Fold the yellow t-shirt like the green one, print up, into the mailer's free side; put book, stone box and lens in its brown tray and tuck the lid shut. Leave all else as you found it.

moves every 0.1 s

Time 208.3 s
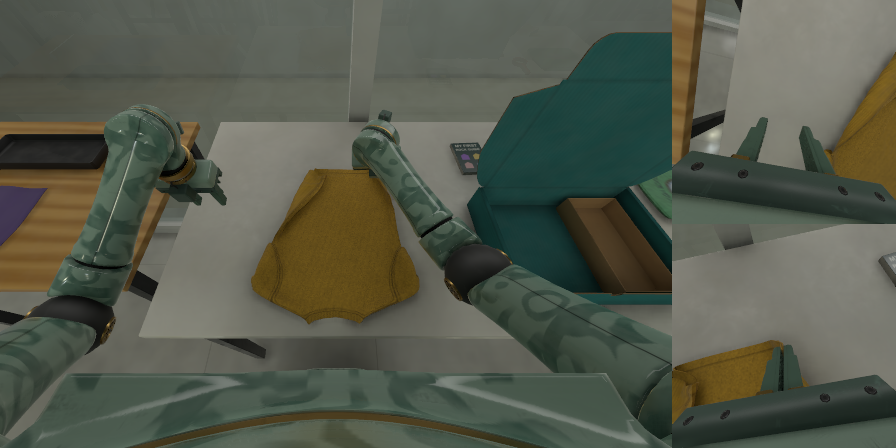C558 R528632377516582555599487491003e555594283 L432619337500598521600500500045e407598266 E500557

R488499496500503496500
R488500496500503496500e489495503
R488500496500502496500
R488500497500502496500
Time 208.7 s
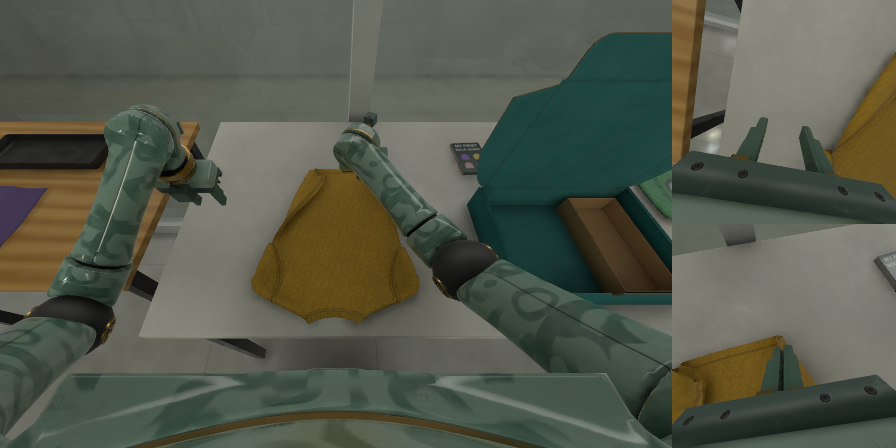C558 R523632375523581554597481487003e550592284 L432619337500598521600500500045e407598266 E500557

R486504496500503497500
R485508496500503497500
R485510496500502496500
R485511496500502496500
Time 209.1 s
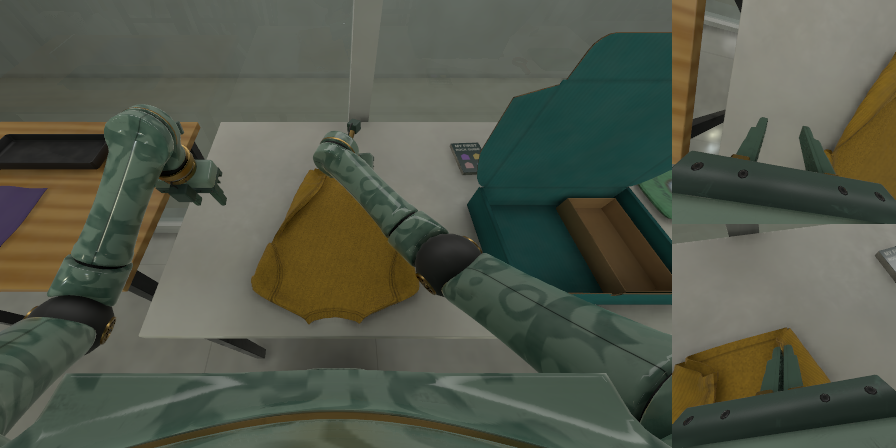C558 R516636374530579553595475483003e542589285 L432619337500598521600500500045e407598266 E500557

R487512497500503497500
R490511498500502497500
R495506499500501498500
R498502499
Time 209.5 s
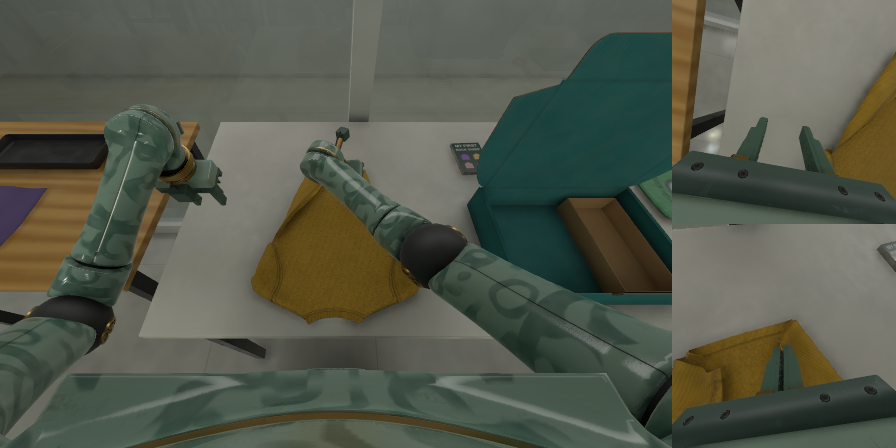C558 R513640373534578552594472481003e536585286 L432619337500598521600500500045e408598266 E500557

hold
R500499499
hold
hold
hold
